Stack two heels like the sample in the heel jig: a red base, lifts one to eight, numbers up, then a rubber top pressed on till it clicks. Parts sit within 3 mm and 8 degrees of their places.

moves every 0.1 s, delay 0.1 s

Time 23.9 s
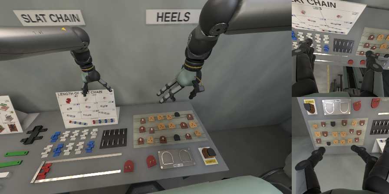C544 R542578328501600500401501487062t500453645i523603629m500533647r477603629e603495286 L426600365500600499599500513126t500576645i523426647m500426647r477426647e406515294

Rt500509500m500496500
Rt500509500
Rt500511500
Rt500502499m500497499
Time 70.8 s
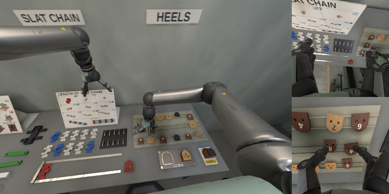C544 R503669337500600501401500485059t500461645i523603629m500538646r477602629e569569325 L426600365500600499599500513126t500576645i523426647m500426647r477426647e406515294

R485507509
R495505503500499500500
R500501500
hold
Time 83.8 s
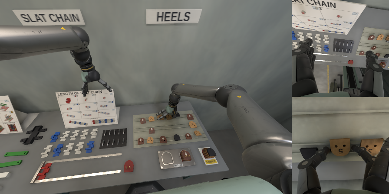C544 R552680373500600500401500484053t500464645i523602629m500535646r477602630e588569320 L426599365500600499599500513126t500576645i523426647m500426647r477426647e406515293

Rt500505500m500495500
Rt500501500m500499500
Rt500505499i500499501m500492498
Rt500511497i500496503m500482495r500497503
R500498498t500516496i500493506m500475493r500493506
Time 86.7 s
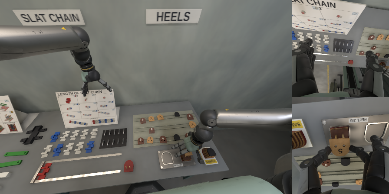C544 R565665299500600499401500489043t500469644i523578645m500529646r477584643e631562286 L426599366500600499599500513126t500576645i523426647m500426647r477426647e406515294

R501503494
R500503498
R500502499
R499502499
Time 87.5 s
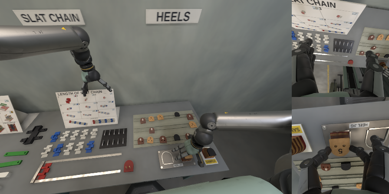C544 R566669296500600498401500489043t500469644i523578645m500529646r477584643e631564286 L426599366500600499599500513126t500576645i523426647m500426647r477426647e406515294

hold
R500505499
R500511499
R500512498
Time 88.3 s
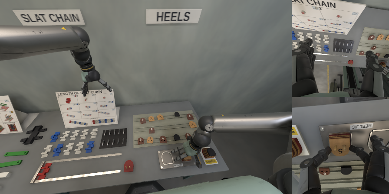C544 R566674296500600498401499489043t500469644i523578645m500529646r477584643e630566287 L426599366500600499599500513126t500576645i523426647m500426647r477426647e406515294

hold
Rt500512497m500482495r500504498
Rt500504499m500494499r500501499
Rt500499500m500500501r500499500
Rm500501500r500499501
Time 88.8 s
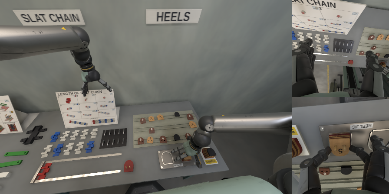C544 R566674296500600498401499489044t500468644i523578645m500530646r477585642e630566287 L426599366500600499599500513126t500576645i523426647m500426647r477426647e406515294

Rt500499500r500497502
Rt500499500m500500499
Rt500497500i500504498m500502500r500503498
Rt500496500m500504500
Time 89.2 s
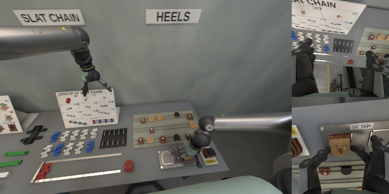C544 R566674296500600498401499489047t500467644i523578645m500532646r477583644e630566287 L426599366500600499599500513126t500576645i523426647m500426647r477426647e406515294

Rt500496500i500504498m500504500r500505497
Rt500498500i500506497m500502500r500505497
R499498499i500513492r500510493
R498493502i500513491
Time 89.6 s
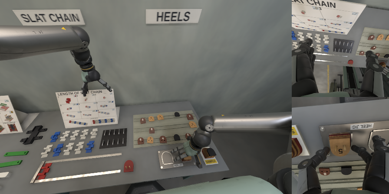C544 R566674296500600498401499489054t500463644i523583643m500535646r477588641e630566287 L426599366500600499599500513126t500576645i523426647m500426647r477426647e406515294

R494488505i500512492r500505496
R482485509i500510492r500504497
R469485513i500507494r500504497
R459489514500499499500e463501543
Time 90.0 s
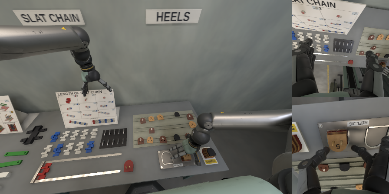C544 R562670299499600499401499489054t500463644i523599633m500535646r477593637e627565290 L426599366500600499599500513126t500576645i523426647m500426647r477426647e406515294

R453495513i500502498r500504496e454502546
R451499512i500502498r500504496
R450500511
R450499511501499501500r500508493e451504530
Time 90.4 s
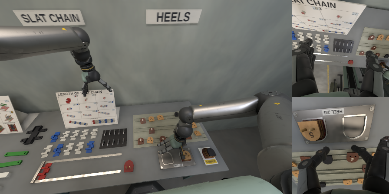C544 R544668305500600499401500488054t500463644i523597634m500535646r477596635e610567308 L426600365500600499599500513126t500576645i523426647m500426647r477426647e406515294

R451499511i500503498e448494528
R451500511e447494524
R450500512500499500500i500504497r500503497e448498519
R450500512i500505496
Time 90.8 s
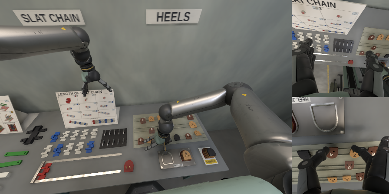C544 R522668311500600500401500488054t500463644i523598633m500535646r477602630e588566321 L426599365500600499599500513126t500576645i523426647m500426647r477426647e406515294

R451500512
R455502511r500503497
R460504509
R472506506501499501500
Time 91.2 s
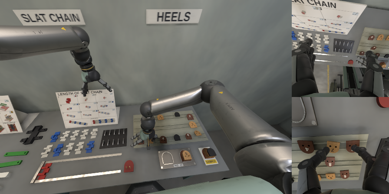C544 R501668317500600499401500487054t500463644i523602630m500535646r477600632e567568325 L426599365500600499599500513126t500576645i523426647m500426647r477426647e407515294

R485507503
R495505501
hold
hold
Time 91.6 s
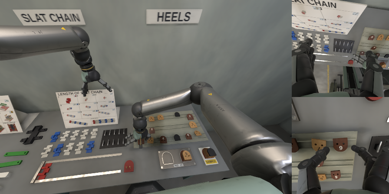C544 R493671319500600500401500486054t500463644i523603629m500535646r477600631e559570325 L426599365500600499599500513126t500576645i523426647m500426647r477426647e407515294

hold
hold
hold
R502499499
hold
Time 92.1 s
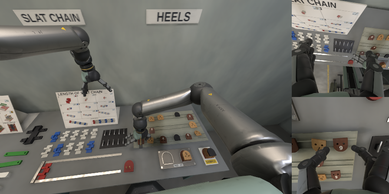C544 R493671319500600500401500486054t500463644i523603629m500535646r477600631e560570325 L426599365500600499599500513126t500576645i523426647m500426647r477426647e407515294

hold
hold
R500504501t500501500m500499500r500502498
R499510503t500505500i500498501m500492499r500501499
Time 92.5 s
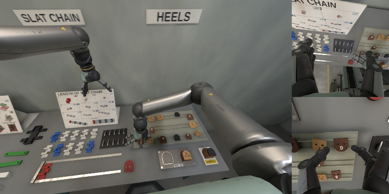C544 R493671319500600500401500486054t500463644i523603629m500535646r477600631e560570325 L426599365500600499599500513126t500576645i523426647m500426647r477426647e407515294

R499516503t500501500i500500499m500499500r500502498
R499517502t500504500i500499500m500494500r500502498
R499514500t500499501i500502499m500503501r500504496
R500509500i500501500e494503499
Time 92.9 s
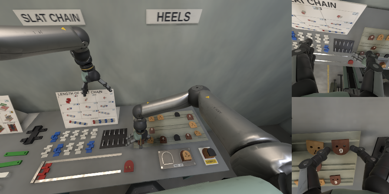C544 R493678320500600500401500486047t500466645i523601630m500531646r477599632e558574324 L426599365500600499599500513126t500576645i523426647m500426647r477426647e407515294

R500505499i500501500r500503497
Rt500499500
R501499499
Rr500503498
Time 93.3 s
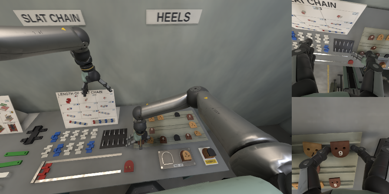C544 R492681320500600500401500486051t500465645i523602629m500534647r477599632e557575324 L426600365500600499599500513126t500576645i523426647m500426647r477426647e407515294

hold
Rr500504496
Rt500504500m500496500r500502498
Rt500505500m500495500
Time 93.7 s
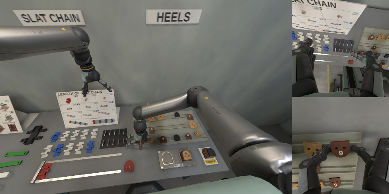C544 R492680320500600500401500486051t500464645i523602630m500534647r477601630e558575324 L426600365500600499599500513126t500576645i523426647m500426647r477426647e406515294

Rt500505500m500495500
Rt500506500m500495500
Rt500503499m500496499
Rt500508498i500498501m500486497r500496503
Rt500514496i500495504m500477493r500494505
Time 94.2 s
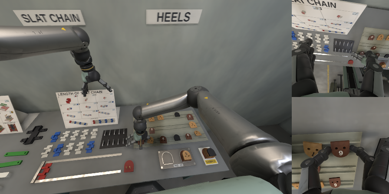C544 R492680320500600500401500486044t500469645i523602630m500530647r477602629e558575324 L426600365500600499599500513126t500576645i523426647m500426647r477426647e406515294

Rt500516495i500492506m500475491r500494505
R501496499t500518495i500494505m500474491r500494505
R503490499i500496503r500494505
R511484496500501499500i500498501m500475492r500493505
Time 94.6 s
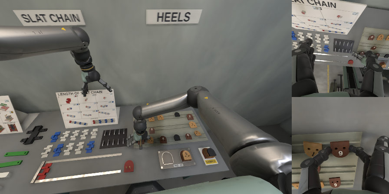C544 R493680320500600500401500486041t500470645i523591638m500528646r477596634e558574324 L426600365500600499599500513126t500576645i523426647m500426647r477426647e407515294

R524481492r500493504
R535483489i500499501r500493504
R544487488i500496502r500493504
R549491486r500493504
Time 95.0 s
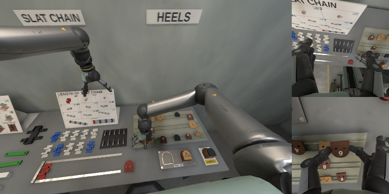C544 R502673318501600500401501487041t500470645i523589640m500528646r477588640e567570325 L426600365500600499599500513126t500576645i523426647m500426647r477426647e407515294

R550493485500501500500i500497502r500493504e548493490
R549494485i500496502e547490488
R547494486
R548494486i500498501
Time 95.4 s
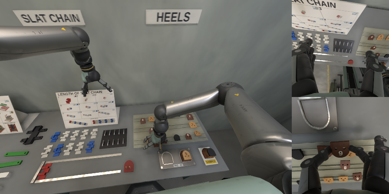C544 R522670312500600500401500488041t500470645i523585642m500528646r477580644e587567320 L426600365500600499599500513126t500576645i523426647m500426647r477426647e406515294

R549493486i500498501r500499500
R549494485500501500500
R548494486
R547494486e545490462
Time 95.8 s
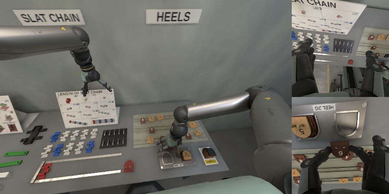C544 R543667306500600500401500488041t500470645i523582644m500528646r477579645e609564309 L426599365500600499599500513126t500576645i523426647m500426647r477426647e406515294

R545495486
R538497489
R526500492
R514501495
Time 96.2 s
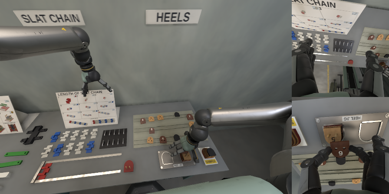C544 R562665300499600500401499488041t500470645i523581644m500528646r477579645e627561291 L426600366500600499599500513126t500576645i523426647m500426647r477426647e406515294

hold
hold
hold
hold
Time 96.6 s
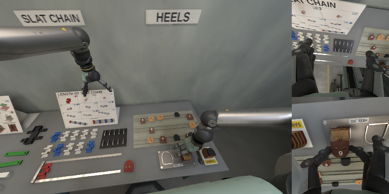C544 R566666299500600500401500488041t500470645i523581644m500528646r477579645e630561287 L426600366500600499599500513126t500576645i523426647m500426647r477426647e406515294

hold
hold
R499499499
R498499499
hold
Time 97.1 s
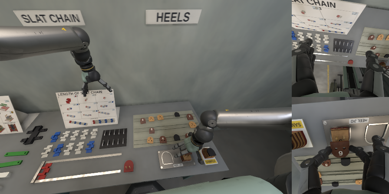C544 R566666299500600500401500488041t500470645i523581644m500528646r477579645e630561287 L426600366500600499599500513126t500576645i523426647m500426647r477426647e406515294

hold
hold
R500500494500501500500
R500501490
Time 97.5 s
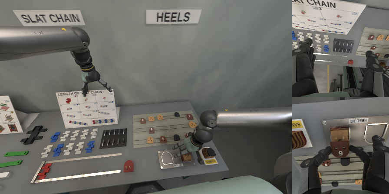C544 R565666299500600500401500489041t500470645i523581644m500528646r477579645e630561287 L426600366500600499599500513126t500576645i523426647m500426647r477426647e406515294

R501501489
R501502489
R500503492
R500503497501500500500
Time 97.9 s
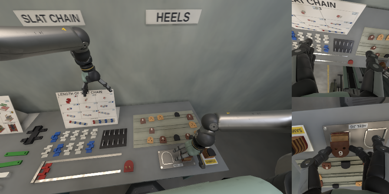C544 R566667295500600500401500489041t500470645i523581644m500528646r477579645e631562286 L426600366500600499599500513126t500576645i523426647m500426647r477426647e406515294

R499502499
R499502499
R499503499
R500503499
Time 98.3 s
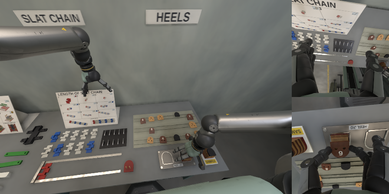C544 R566668295500600500401500489041t500470645i523581644m500528646r477579645e631562286 L426600366500600499599500513126t500576645i523426647m500426647r477426647e406515294

R500502499
hold
hold
hold
R499503499
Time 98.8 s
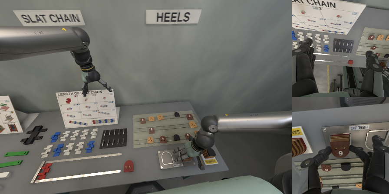C544 R566669294500600500401500489041t500470645i523581644m500528646r477579645e631563286 L426600366500600499599500513126t500576645i523426647m500426647r477426647e406515294

R499508499
R499509498
R499506498
hold
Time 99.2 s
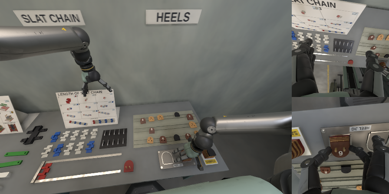C544 R566673294500600500401500489041t500470645i523581644m500528646r477579645e630564286 L426600366500600499599500513126t500576645i523426647m500426647r477426647e406515294

R499500499
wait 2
Rt500509498m500487497r500499500
Rt500501500m500499500r500501500
Rt500499500m500501500r500501500
